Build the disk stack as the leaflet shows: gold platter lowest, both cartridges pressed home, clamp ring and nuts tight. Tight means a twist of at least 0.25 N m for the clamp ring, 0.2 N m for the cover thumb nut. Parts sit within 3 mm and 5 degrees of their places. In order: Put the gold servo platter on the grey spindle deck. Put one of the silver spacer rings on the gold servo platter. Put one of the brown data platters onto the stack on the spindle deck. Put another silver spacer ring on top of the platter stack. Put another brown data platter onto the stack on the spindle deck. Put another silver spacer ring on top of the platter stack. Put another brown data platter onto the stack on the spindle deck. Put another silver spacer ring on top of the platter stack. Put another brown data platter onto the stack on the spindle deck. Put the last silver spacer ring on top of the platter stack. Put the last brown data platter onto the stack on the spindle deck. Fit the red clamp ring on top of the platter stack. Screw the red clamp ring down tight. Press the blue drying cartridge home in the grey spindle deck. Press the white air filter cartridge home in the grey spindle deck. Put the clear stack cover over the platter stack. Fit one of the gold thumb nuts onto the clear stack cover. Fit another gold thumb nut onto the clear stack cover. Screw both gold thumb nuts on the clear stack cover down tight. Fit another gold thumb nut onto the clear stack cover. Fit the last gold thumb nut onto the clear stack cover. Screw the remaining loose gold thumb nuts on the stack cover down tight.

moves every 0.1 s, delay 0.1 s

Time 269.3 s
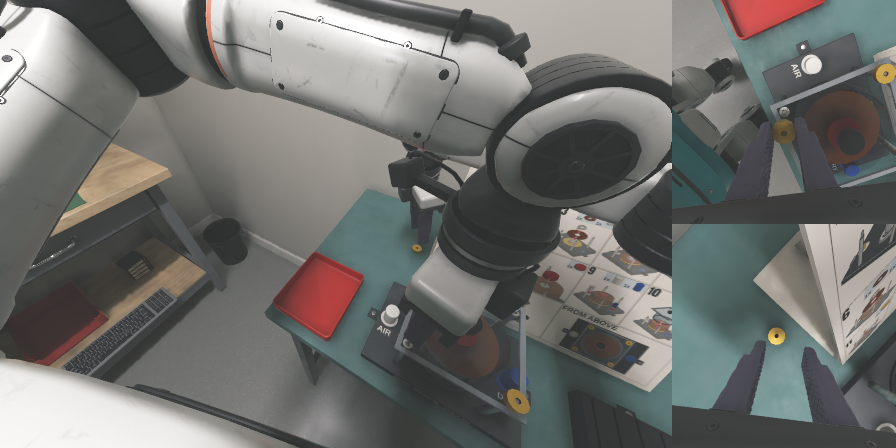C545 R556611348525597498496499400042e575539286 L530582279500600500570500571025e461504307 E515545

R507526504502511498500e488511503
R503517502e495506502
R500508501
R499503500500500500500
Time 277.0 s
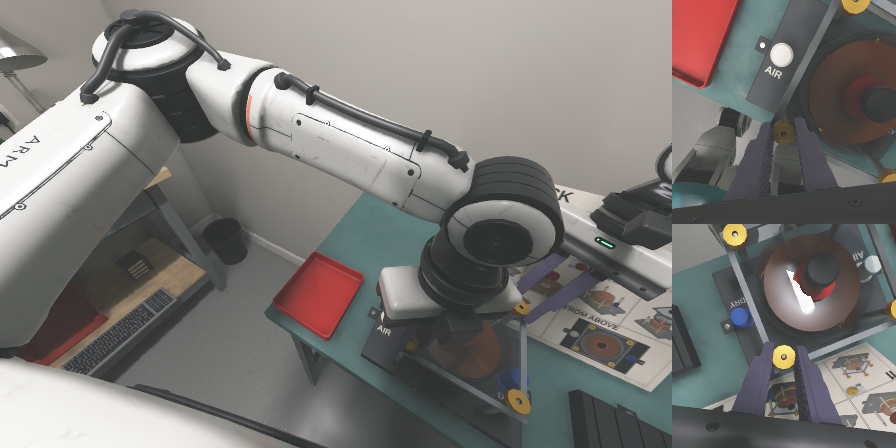C545 R578594292476596487451500587023e631536236 L529595280500600500600500507025e462515312 E515545

L499463501
L499464501501500500500
L498480500
L499492501
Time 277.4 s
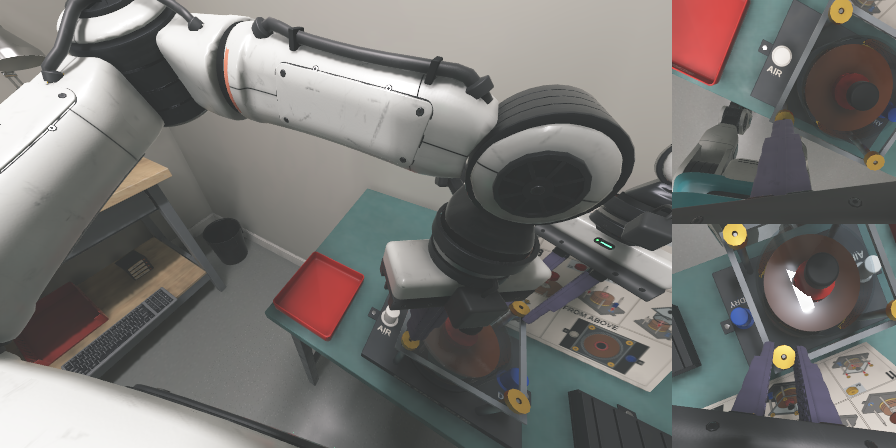C545 R578595292476596487451500587023e631536236 L529583280501600500600499507000e460510310 E515545

hold
L500500500
R500500500
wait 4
L500500500500500500535
hold
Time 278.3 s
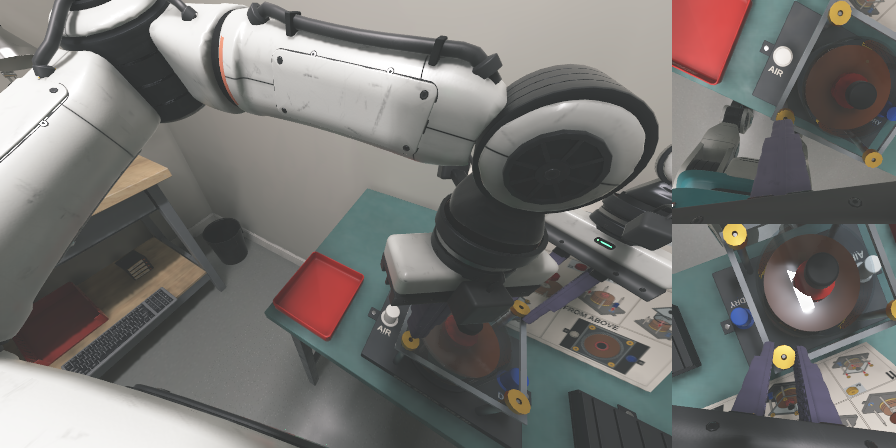C545 R578595292476596487451500587023e631536236 L529582280500600500600500507000e460510310 E515545

hold
hold
hold
hold
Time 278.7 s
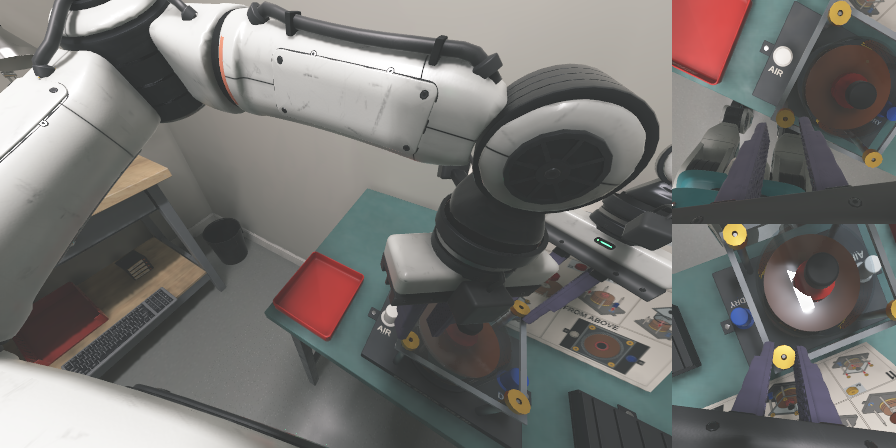C545 R578595292476596487451500587023e631536236 L529582280500600500600500507035e460510310 E515545

hold
L500504500
L501509500
L501514500
L501517500
L501519500
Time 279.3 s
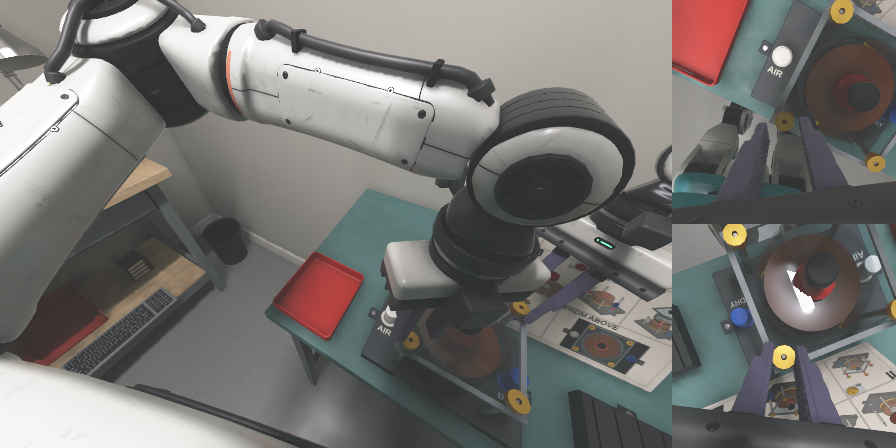C545 R578595292476596487451500587023e631536236 L529587280500600500600500507035e461512311 E515545

L500518500
L500514500
L500511500
L500507500
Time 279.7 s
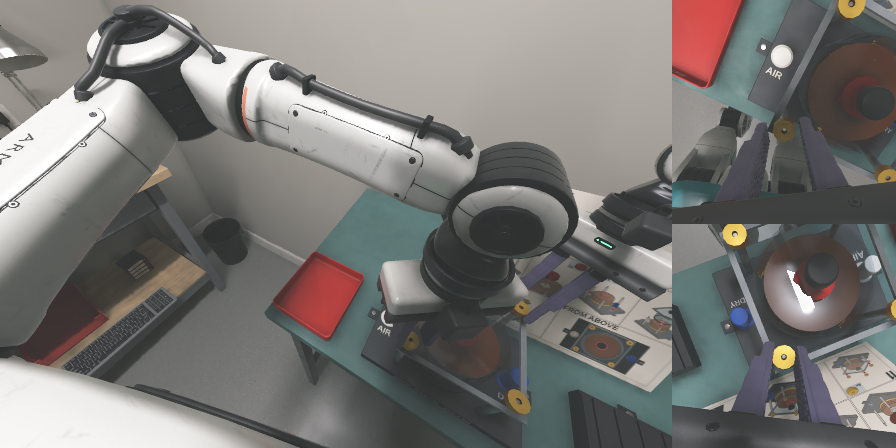C545 R578595292476596487451500587023e631536236 L529594280500600500600500507035e462516312 E515545

hold
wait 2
R500500500500500500512 L500500500500500500504
hold
hold
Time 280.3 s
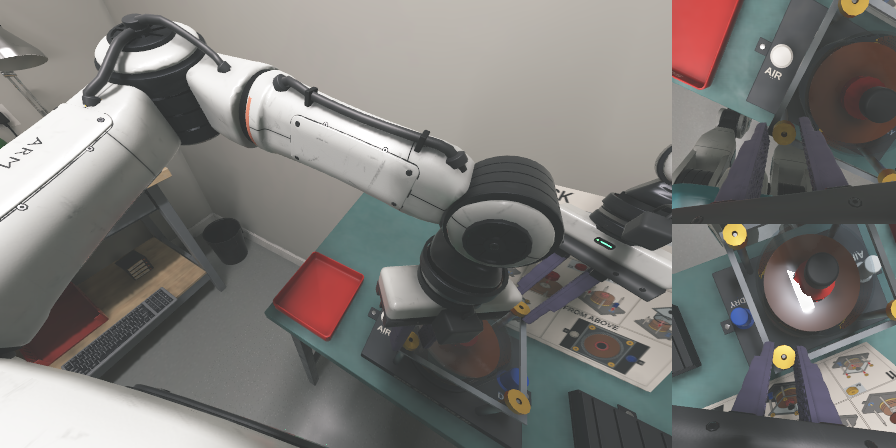C545 R578595292476596487451500587023e631536236 L529595280500600500600500507035e462516312 E515545

hold
hold
hold
R500500500501500499500 L500500500500497500496
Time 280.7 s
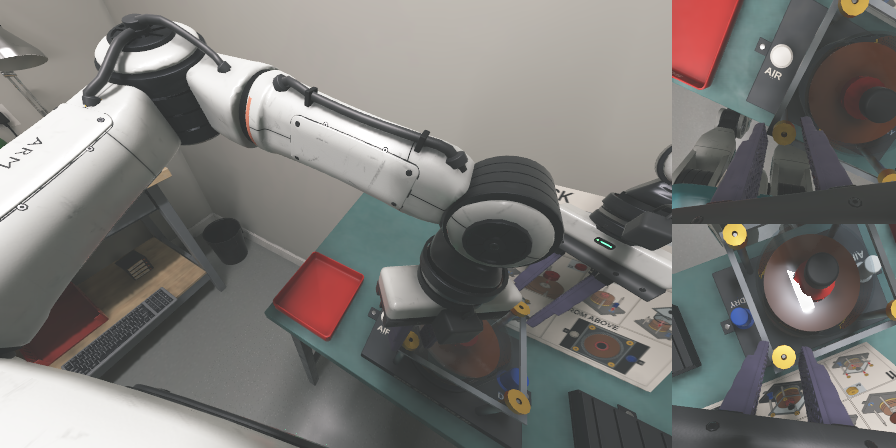C545 R578595292476596487451500587035e631536236 L529595280500600500600500507039e462516312 E515545

R501500500502500496500 L500500500500491500500
R501500501504500493500 L500500500500484500500
R500500501505500492500 L500500500500480500500
R500500500505500492500 L500500500500478500500
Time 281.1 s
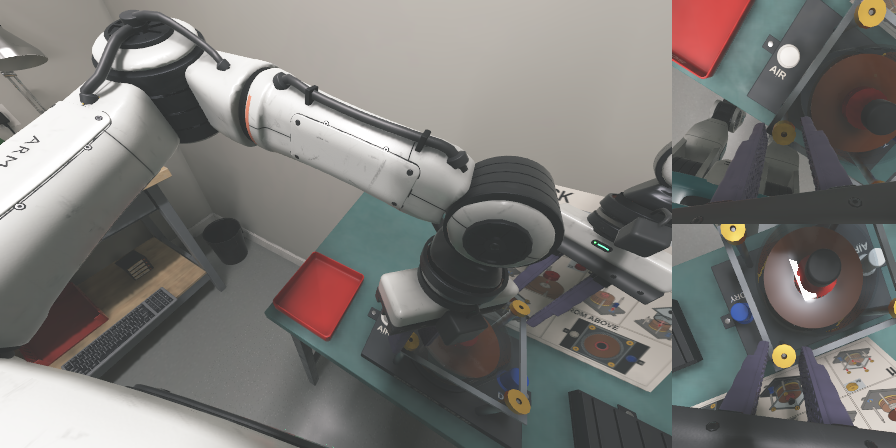C545 R578595292484598492451499587035e631535236 L529595280500600500596500528035e462515312 E515545

R501500500504500492500 L500500499500477500500e501492497
R501500500504500492465 L501500499500480500465
R500500500504500492500 L500500500500487500500
R500500501504500493500 L500500500500493500500
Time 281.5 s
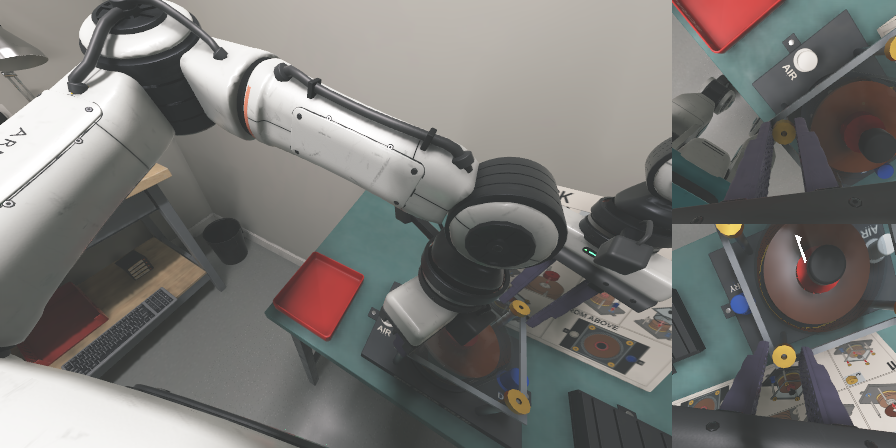C545 R578595292497600498451500587034e630534238 L529595280500600500584500554025e463513311 E515545

R501500501 L500500500500497500500
hold
hold
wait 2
R501500500500515500500 L500500500500517500500
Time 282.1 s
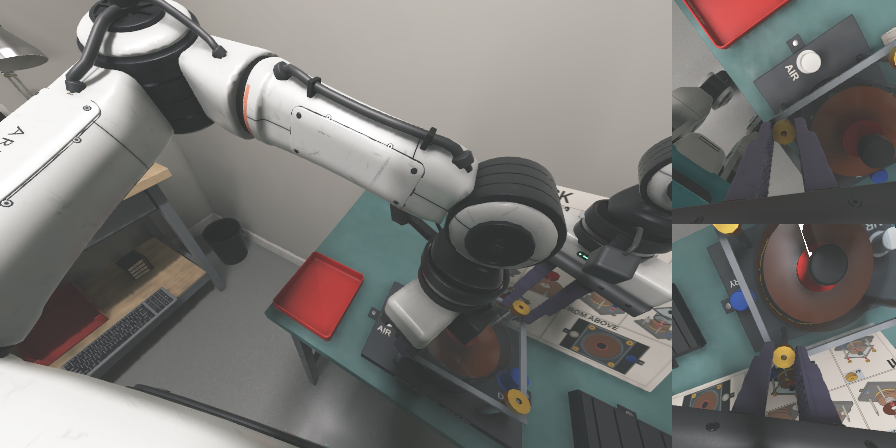C545 R578595292500600500451500587023e630534238 L529595280500600500583500556025e463513311 E515545

R501500500500532500500 L500500500500535500500
R501500500500543500500 L500500500500546500500
R501500500500548500500e500496500 L500500500500551500500e499509503
R501500500500550500500 L500500500500553500500
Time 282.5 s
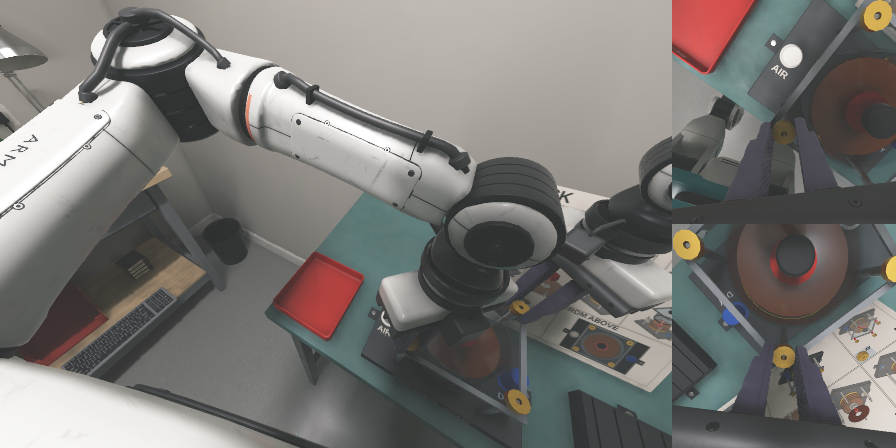C545 R578595292500600500498500600023e630533238 L529595280500600500600500506025e462517312 E515545

R501500500500550500500 L500500500500554500500
R501500500500550500500 L500500500500554500500
R501500500500550500500e500497500 L500500500500554500500e500508502
R501500500499550500500 L500500500500554500500
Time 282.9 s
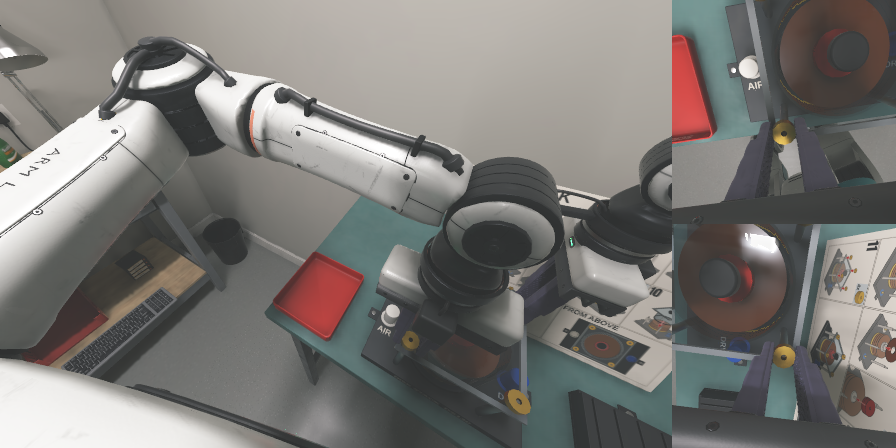C545 R578595293500600501567500575023e630532238 L529595280500600500573500432025e462521313 E515545

R501500500500550500500 L500500500500554500500
R500500499500550500500 L500500500500553501500
R500500499499550500500e499496500 L500500500500553501500e502507501
R500500499499550500500 L500500500500554500500
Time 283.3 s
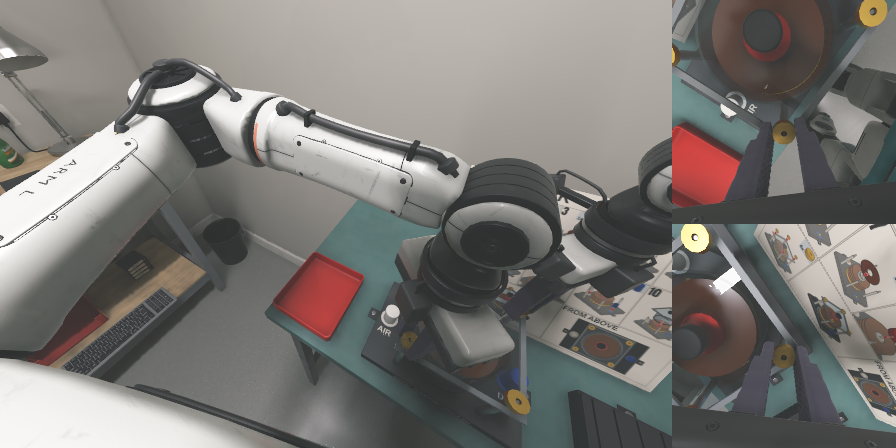C545 R578595293500600501600500509023e630532238 L529595280500600500502500400025e463525314 E515545

R500500499500550500500 L500500501500554500500
R500500499500550500500 L500500501500554500500e499504501
R500500499499550500500 L500500501500554500500
R500500500500550501500 L500500501500554500500
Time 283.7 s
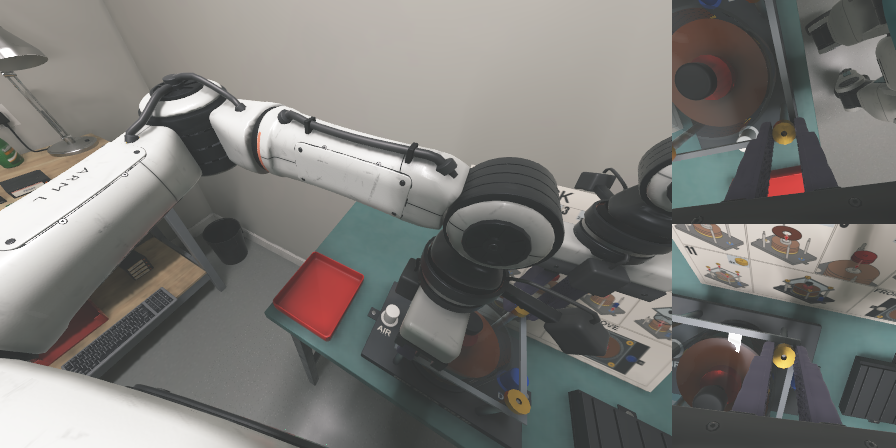C545 R579595293500600501579500438023e630531238 L529595280500600500428500430025e463527314 E515545

R500500500500550501500e499496500 L500500501500554500500
R499500500500550500500 L500500501500554500500
R499500500500550500500 L500500501500554500500
R499500500500550501500 L500500501500554500500e500502500
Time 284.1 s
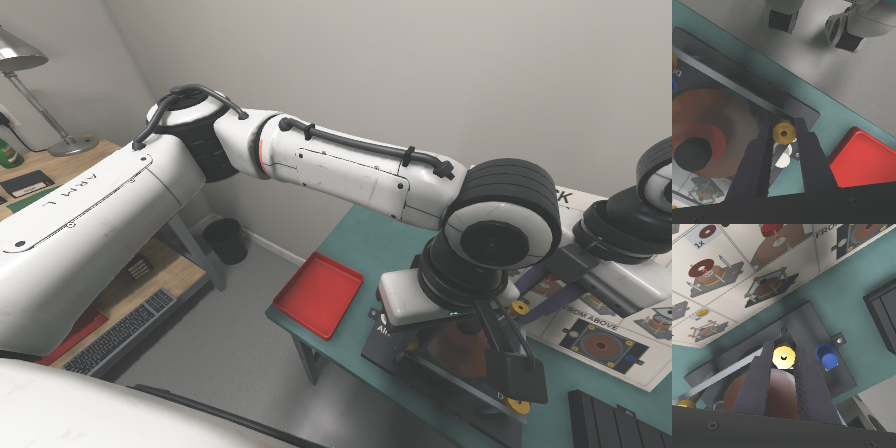C545 R579595293501600500525500403023e630530238 L529595280500600500400500494025e463530315 E515545

R499500500500547501512 L500500501500551500510
R499500500500534500500e501496498 L500500501500537500500
R499500500500520500500 L500500501500521500500
L500500500500509500500
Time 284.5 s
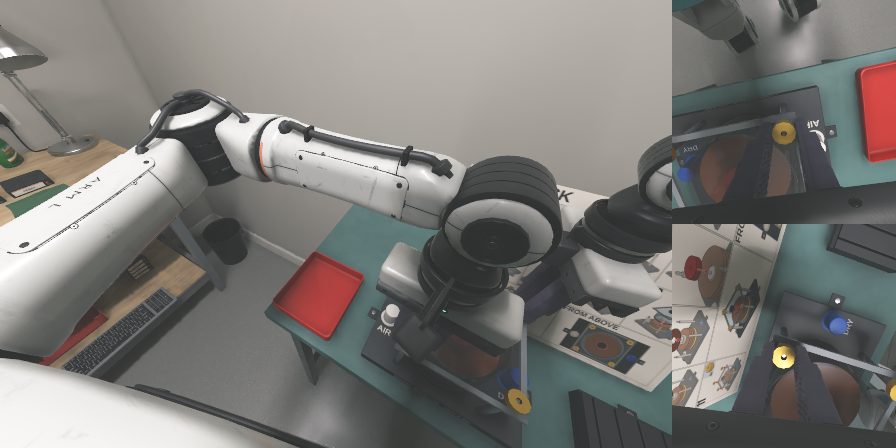C545 R578595292500600500458500409035e630529238 L529595280500600500422500563035e463531315 E515545

R501500500500502501500
hold
R500500500500500500500
hold
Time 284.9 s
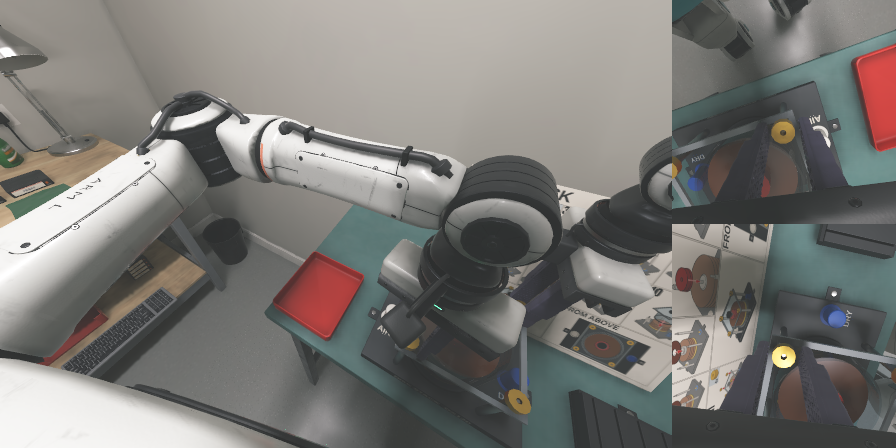C545 R578595292500600500454500411035e630529238 L529595280500600500425500566035e463531315 E515545

hold
hold
R500500500500484500500 L500500500500482500500
R500500500500467500500 L500500500500463500500
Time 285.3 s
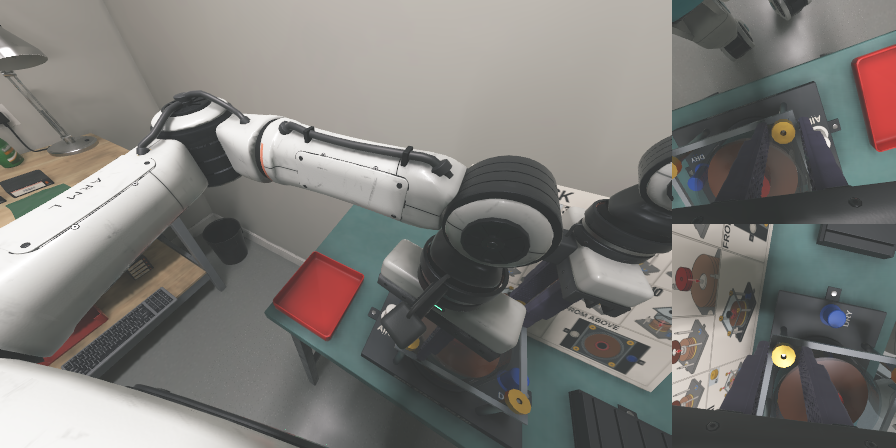C545 R578595292500600500456500410035e630529238 L529595280500600500423500564035e463531315 E515545

R500500500500457500500 L500500500500452500500
R501500500500453500500 L500500500500447500500e501494499
R500500500500450500500 L500500500500444500500
R500500500500449500500 L500500500500443500500
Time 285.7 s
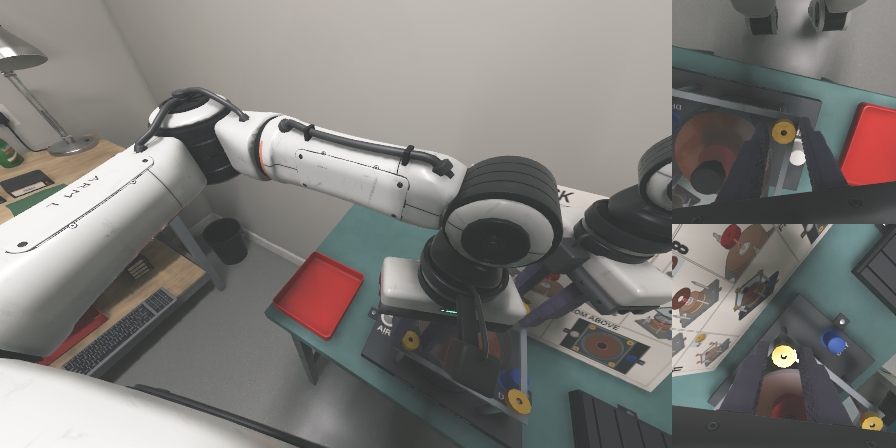C545 R579595292500600500511500401035e630530238 L529595280500600500400500506035e463530315 E515545

R500500500500450500500e500500500 L500500500500443500500e500493499
R500500500500450500500 L500500500500443500500
R500500500500449500500 L500500499500443500500
R500501500500449500500 L500500500500443500500e499492499
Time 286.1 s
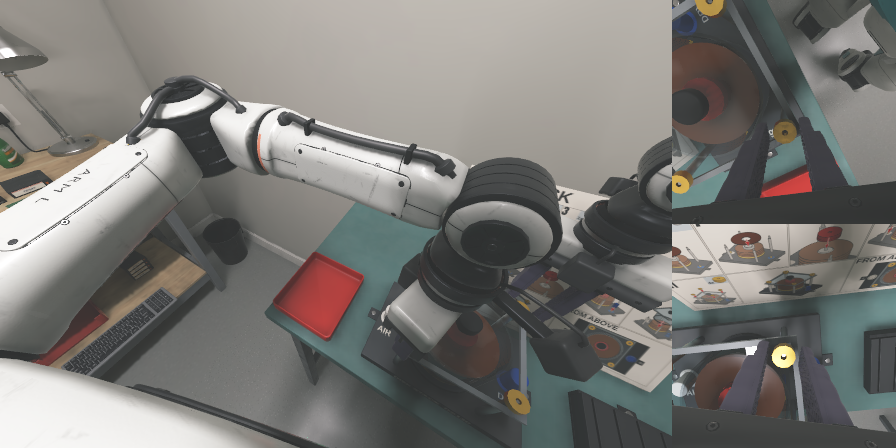C545 R578595292500600500582500443035e630532238 L529595280500600500438500421035e463527314 E515545

R500500500500450500500e500500500 L500500500500443500500
R500499500500450500500 L500500500500443500500
R500500500500450500500 L500500500500443500500
R500501500500450500500 L500500500500443500500e500491498
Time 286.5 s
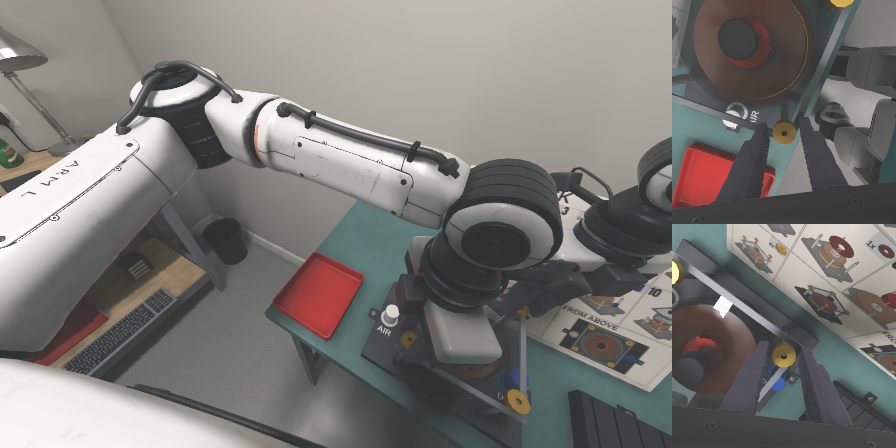C545 R578595292500600500599500516035e630533238 L529595280500600501519501402035e463523314 E515545

R500500500500449500500e500499500 L500500500499443500500
R500499500501449500500 L500500500500444500500
R500500500501450500500 L500500500500444500500
R500501500500450499500 L500500500500443500500e499488497
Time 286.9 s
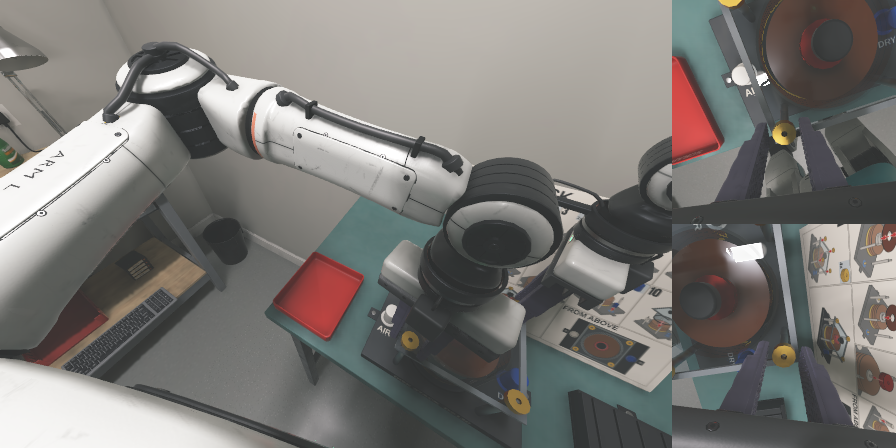C545 R578595292499600500560500580035e630533238 L529595280500600500586500450035e463519313 E515545

R500500501500449499500 L500500500500443500500
R500499501500449500500e500498500 L500500500500443500500
R500500500500450500500 L500500500500443500500
R500500500500452500465 L500499500500446500465
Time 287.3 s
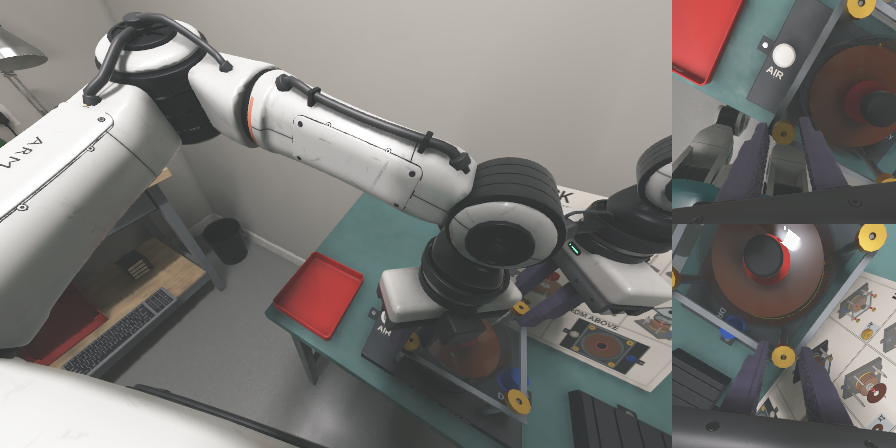C545 R578595293500600500498500600035e630533238 L529595280500600500597500522035e463515312 E515545

R500500500500465500500 L500500500500461499500
R500500500500481500500 L500500500500478500500
R500500500500492500500 L500500500500491500500
R500500500
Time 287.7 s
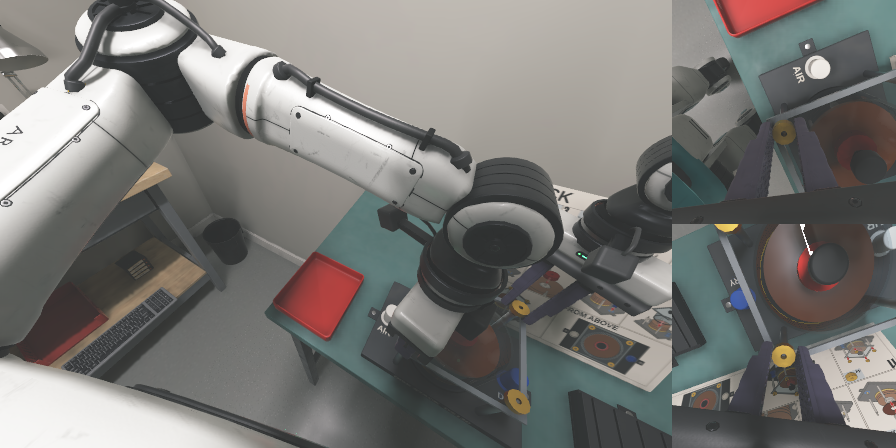C545 R579595293500600500449500586024e630534238 L529595280500600500568500573024e463512311 E515545

hold
L500500500500500500500
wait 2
R500500500500516500500 L500500500500518500500
R500500500500532500500 L500500500500536500500e500506502
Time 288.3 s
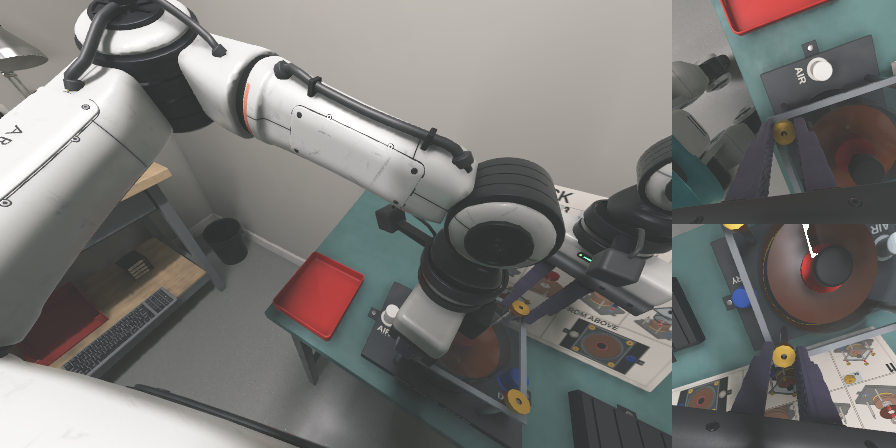C545 R578595292500600500455500589023e630534238 L529595280500600500574500567024e463513311 E515545

R500500500500542500500 L500500500500548500500
R500500500500548500500e501496498 L500500500500554500500
R500500500500550500500 L500500500500556500500
R500500500500551500500 L500500500500557500500
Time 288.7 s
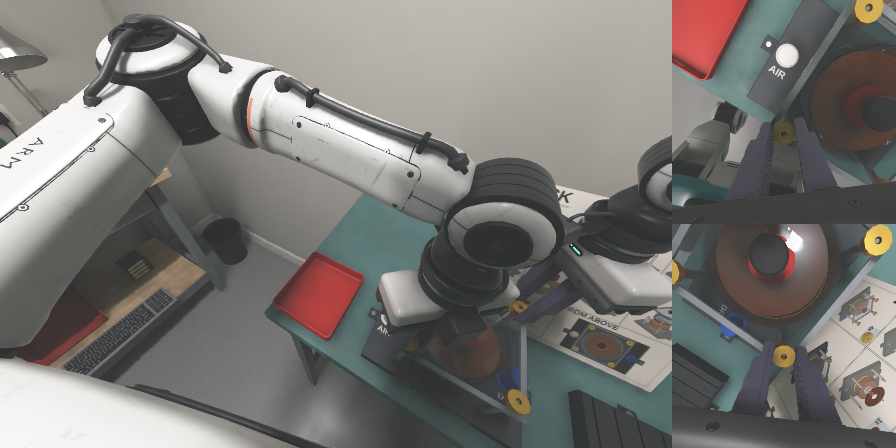C545 R579595292500600500522500598023e630533238 L529595280500600500600500496024e462517312 E515545

R500500500500551500500 L500500500500557500500e499509503
R500500500500550500500 L500500500499557500500
R500500500500550500500 L500500500500557500500
R500500500500551500500e500496500 L500500500500557500500e501508501
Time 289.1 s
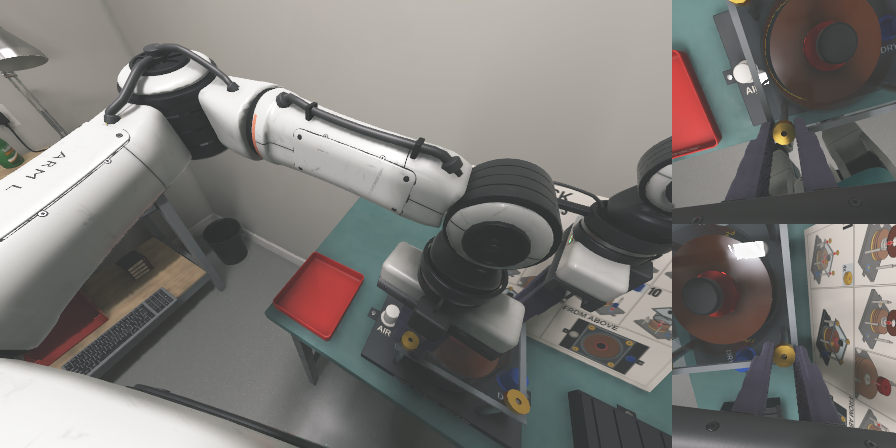C545 R578595292500600500583500556023e630533238 L529595280500600500563500422024e462522313 E515545

R500500500500551500500 L500500500500557500500
R500500500500551500500 L500500500500556500500
R500500500500551500500 L500500500500557500500
R500500500500550500500 L500500500500557500500e500505501
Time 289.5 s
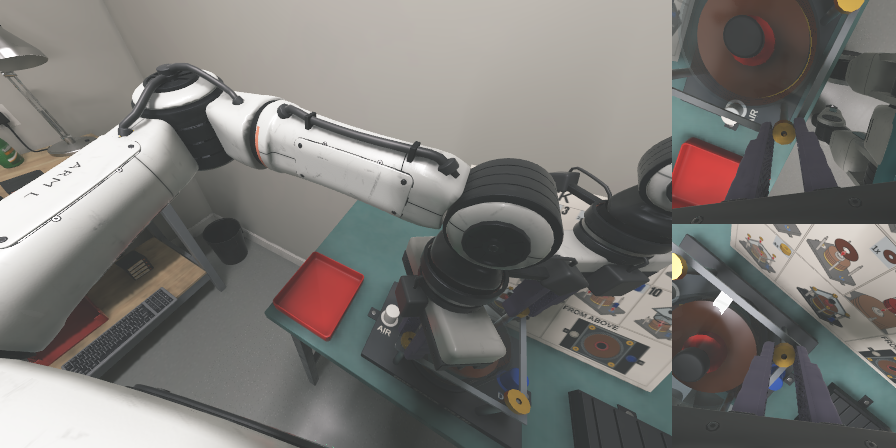C545 R578595292500600500598500482023e630532238 L529595280500600500482500402024e463526314 E515545

R500500500500550500500 L500500500500557500500
R500500500500551500500e500495499 L500500501500557500500
R500500500500551500500 L500500501500557500500
R500500500500551500500 L500500501500557500500
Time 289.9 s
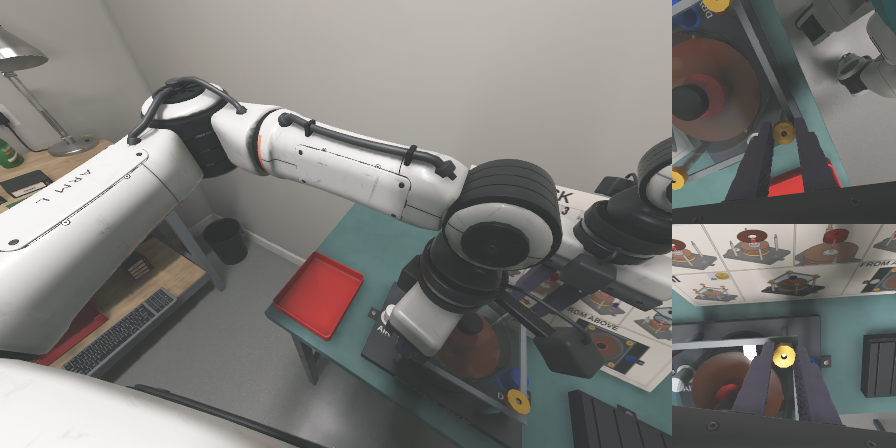C545 R578595292500600500559500419023e630531238 L529595280500600500414500449024e463529315 E515545

R500500500500550500500 L500500501500556500500e501504500
R500500500500550500500 L500500501500556500500
R500500500500551500500 L500500501500557500500
R500500500500548500512e500495499 L500500501500554500511
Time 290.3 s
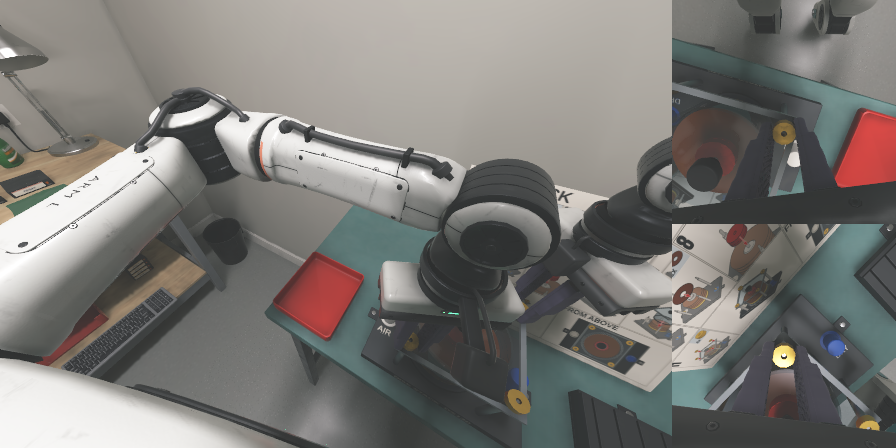C545 R578595292500600500487500401023e630531238 L529595280500600500405500531024e463531315 E515545

R500500500500535500500 L500500501500539500500
R500500500500520500500 L500500501500522500500
R500500500500508500500 L500500501500510500500
R500501500500502500500
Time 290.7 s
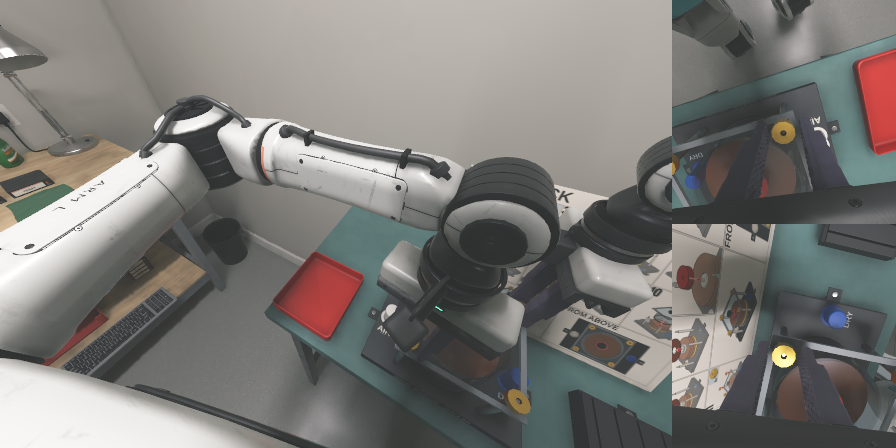C545 R578595292500600500454500411035e630529238 L529595280500600500424500565035e463532315 E515545

hold
R500500500
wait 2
R500500500500484500500 L500500499500482500500e501494499
R500500500500468500500 L500500500500463500500
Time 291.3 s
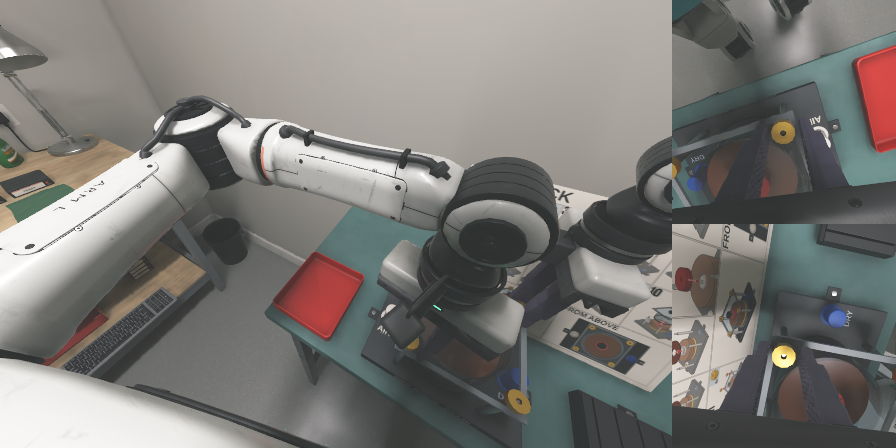C545 R578595292500600500456500410035e630529238 L529595280500600500423500564035e463532315 E515545

R501500500500457500500 L500500500500452500500
R500500500500452500500 L500500500500446500500
R500500500500450500500 L500500500500444500500
R500500500500450500500e500500500 L500500500500443500500e500492499
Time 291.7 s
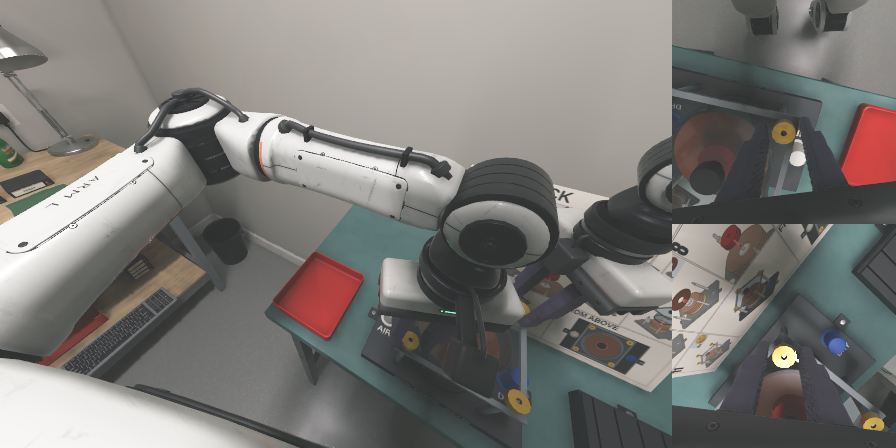C545 R579595292500600500511500401035e630531238 L529595280500600500400500505035e462530315 E515545

R500500500500450500500 L500500500500443501500
R500500500500449500500 L500500500500443500500
R500500500500449500500 L500500500500443500500
R500500500500450500500e500500501 L500500500500443500500e499493499
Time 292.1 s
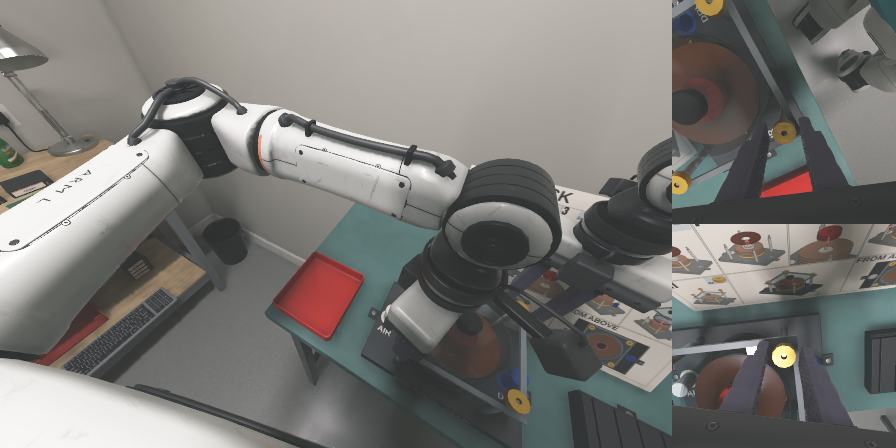C545 R578595292500600501576501436035e630531238 L529595280500600500431500428035e462528314 E515545

R500500500500450500500 L500500500500443500500
R500500500500449500500 L500499500500444500500
R500500500500449499500 L500500500500444500500e500490498
R500500500500450499500 L500500500500443500500
